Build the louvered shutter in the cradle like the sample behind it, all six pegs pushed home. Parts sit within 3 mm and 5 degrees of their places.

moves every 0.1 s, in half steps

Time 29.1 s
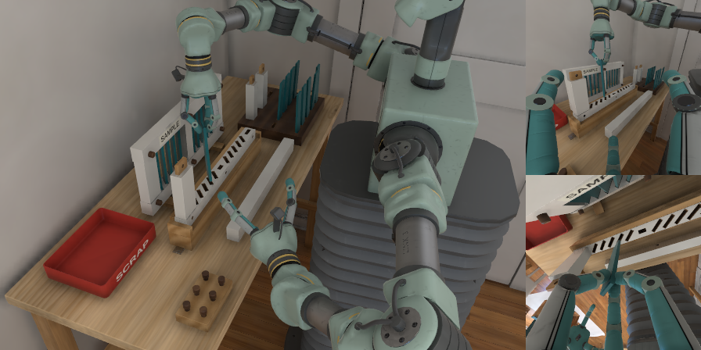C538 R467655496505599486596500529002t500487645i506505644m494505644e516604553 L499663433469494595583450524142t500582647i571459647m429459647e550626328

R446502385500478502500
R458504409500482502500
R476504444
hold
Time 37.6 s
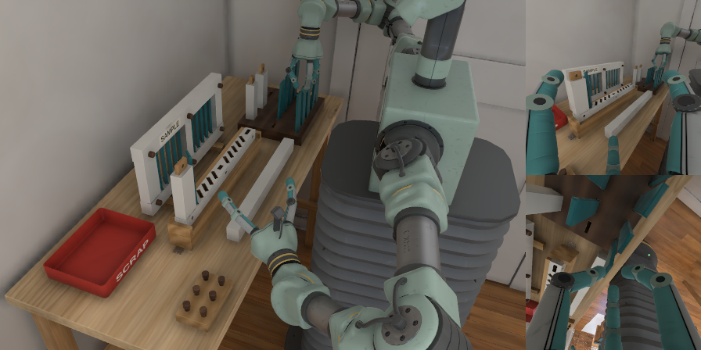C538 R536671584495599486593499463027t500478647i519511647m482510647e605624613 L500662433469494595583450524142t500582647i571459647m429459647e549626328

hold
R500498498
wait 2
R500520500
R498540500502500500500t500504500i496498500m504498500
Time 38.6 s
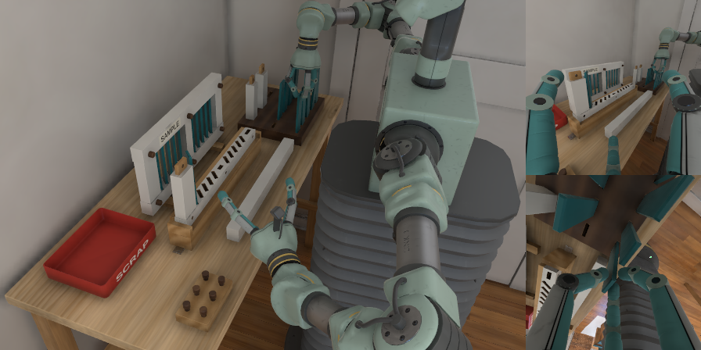C538 R535679584494599486593500463015t500484646i514508646m487508646e605626613 L499662433469494595583450524142t500582647i571459647m429459647e549626328

Rt500503499i496497498m504498498
Rt500507497i492495496m508496496
R502498498t500512494i488492493m511493493
Rt500514492i485491490m513490491
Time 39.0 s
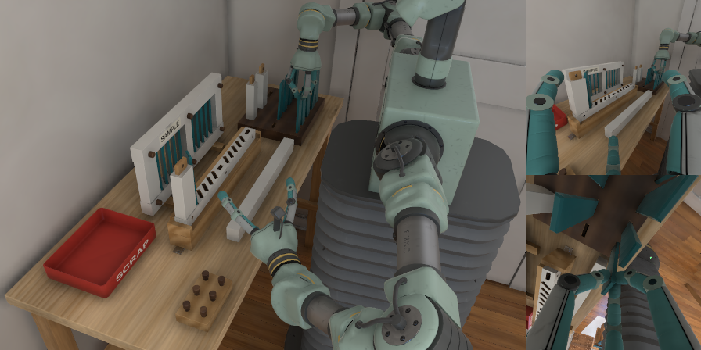C538 R535680584494599486593500463004t500487645i507505643m494506643e606626613 L500662433469494595583450524142t500582647i571459647m429459647e550626328

Ri489491492m510491493
R502494498t500514493i490491493
R502476500m509491493
R502454500m509490493
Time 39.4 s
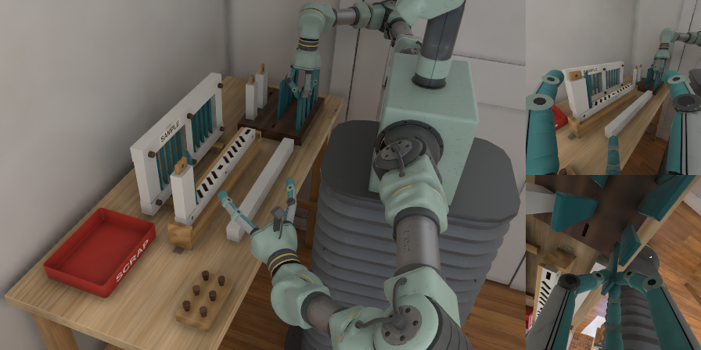C538 R535679584494599486593500463003t500488645i506505643m494505643e606626613 L500662433469494595583450524142t500582647i571459647m429459647e549626328

R502428500
R501408496
R492390485500496500500i491490493
R480384469500492500500t500513493i488491491m512492492e448454499
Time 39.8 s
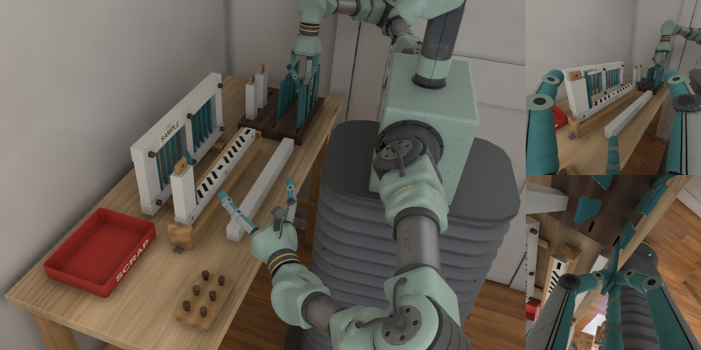C538 R535668584494599486593501463003t500487645i506505643m494505643e604624613 L500662433469494595583450524142t500582647i571459647m429459647e549626328

R458404440500486500500e418442494
R437434414500480498500e392442491
R422466392500476498500
R414484383500474500500
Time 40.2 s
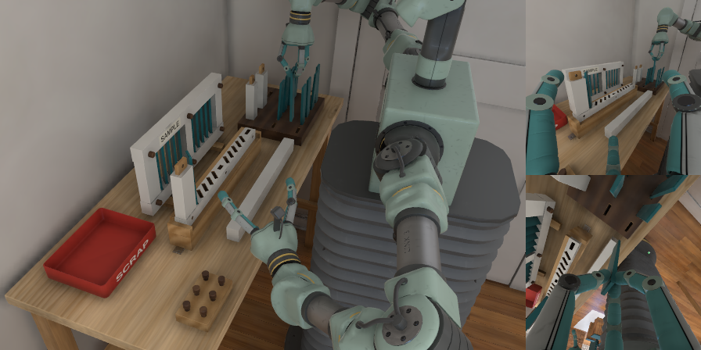C538 R526655571496599486596500473003t500487645i506505643m494505643e590615612 L500662433469494595583450524142t500582647i571459647m429459647e550626328

R410494378500472500500
R412498377500472500500
R410498376500472502500
R412498377498472502500
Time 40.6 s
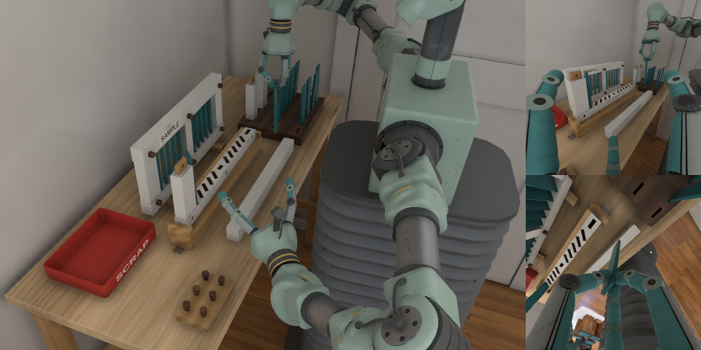C538 R512655553498599486599500487003t500487645i506505643m494505643e569611607 L499662433469494595583450524142t500582647i571459647m429459647e550626328

R410498376498472502500
R410498378498472502500
R410500378500472500500
R410500378500472502500
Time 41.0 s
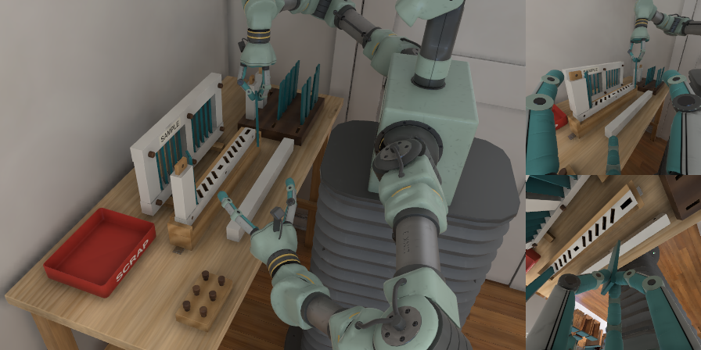C538 R498655535500599486600500502003t500487645i506505643m494505643e548608596 L499663433469494595583450524142t500582647i571459647m429459647e550626328

R412500378500472500500
R412500378500472502500
R412498378500472502500
R412498378500472502500
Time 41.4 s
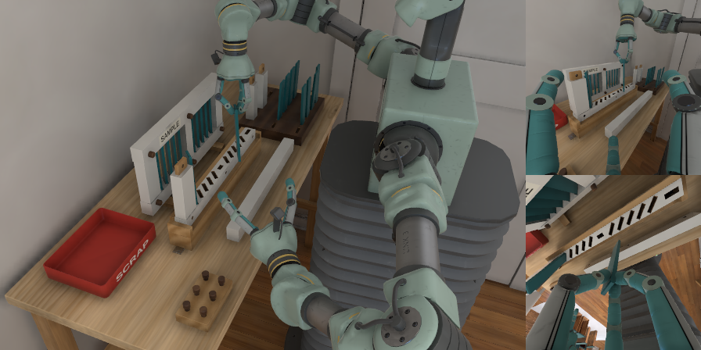C538 R486656519502599486599500514003t500487645i506505643m494505643e531606580 L499663433469494595583450524142t500582647i571459647m429459647e550626328

R412498378500472502500
R412498378498472502500
R412498380498474502500
R416498383500474502500
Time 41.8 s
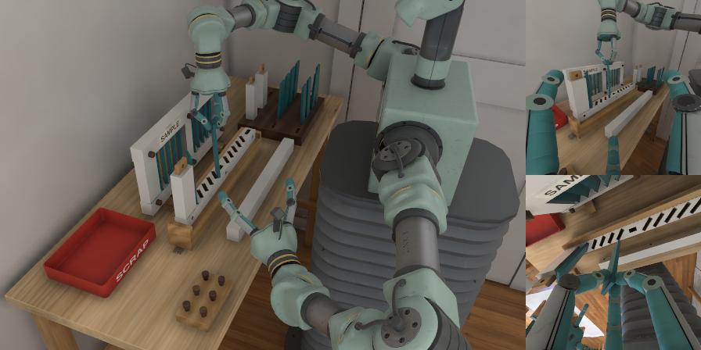C538 R473656500504599486596500529003t500487645i506505643m494505643e518605560 L499663433469494595583450524142t500582647i571459647m429459647e550626328

R427502401500478502500
R442504421500482502500
R465504451500488502500
hold
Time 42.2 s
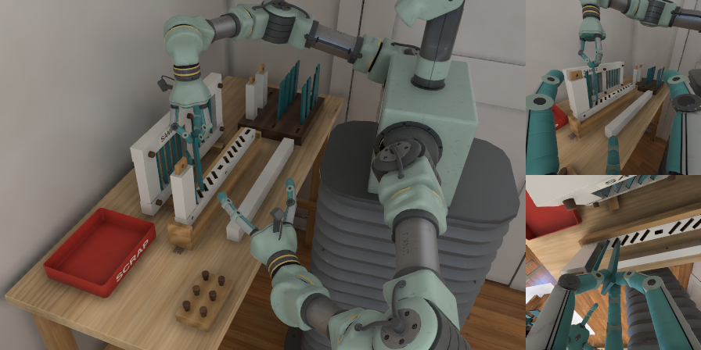C538 R462657486506599487592500539003t500487645i506505643m494505643e512604542 L499663432469494595583450524142t500582647i571459647m429459647e550626328

hold
hold
hold
hold
R504498501
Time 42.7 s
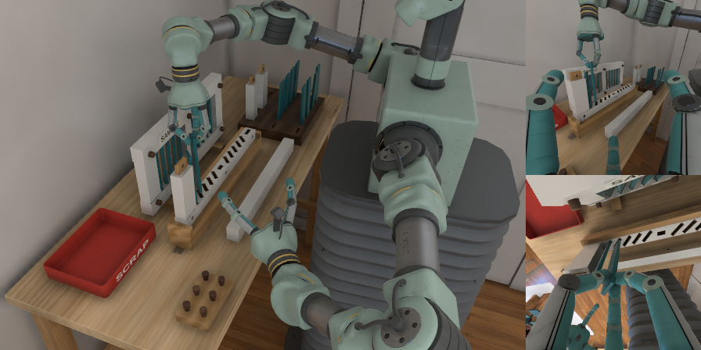C538 R461657485505599487592500540003t500487645i506505643m494505643e511605540 L499662433469494595583450524142t500582647i571459647m429459647e550626328

R506502503500502502500
R506506503498504502500
R505510505498506502500
R505512505
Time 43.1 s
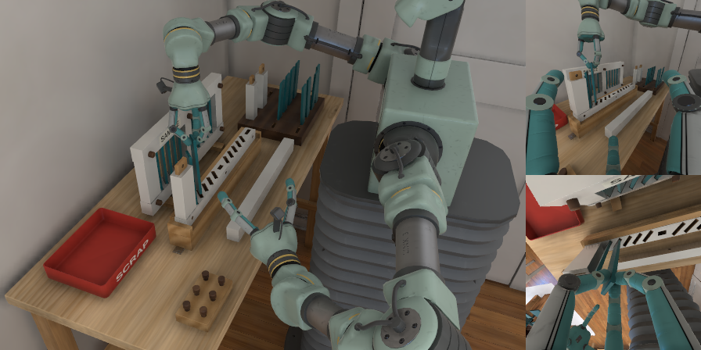C538 R462658485505599486592501538003t500487645i506505643m494505643e511605541 L499663433469494595583450524142t500582647i571459647m429459647e550626328

R506512503
R506514501
R504514501
R504514501
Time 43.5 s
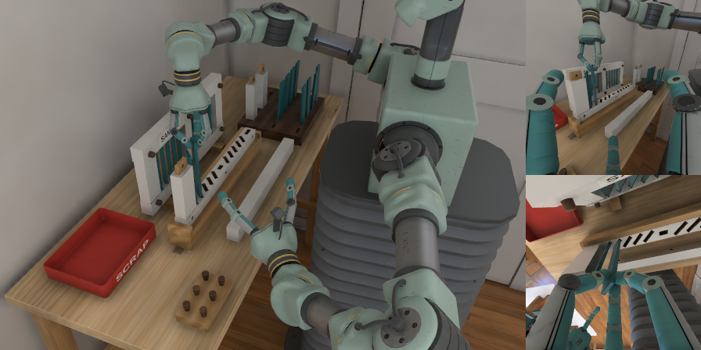C538 R462660486504599486593501537003t500487645i506505643m494505643e511607542 L499663433469494595583450524142t500582647i571459647m429459647e550626328

R504514503
R504512503
R504512503
R504512503
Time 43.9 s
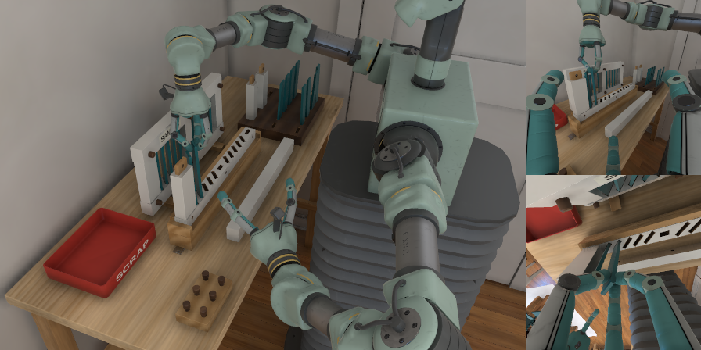C538 R462662486504599486593501537003t500487645i506505643m495505643e511608542 L499663433469494595583450524142t500582647i571459647m429459647e550626328

R504514503
R504514503
hold
hold
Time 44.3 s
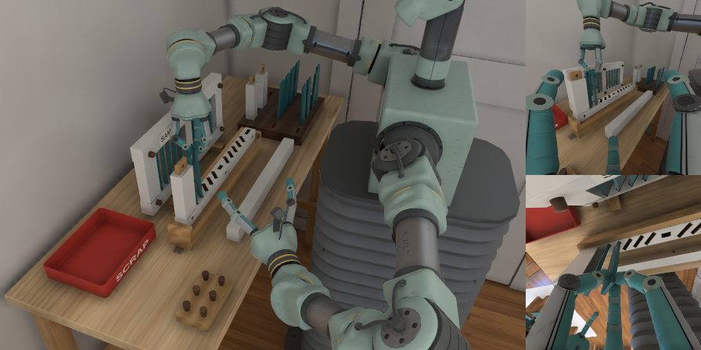C538 R462665486504599486593501537003t500487645i506505643m495505643e511610543 L499663433469494595583450524142t500582647i571459647m429459647e550626328

hold
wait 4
R506496503
hold
hold
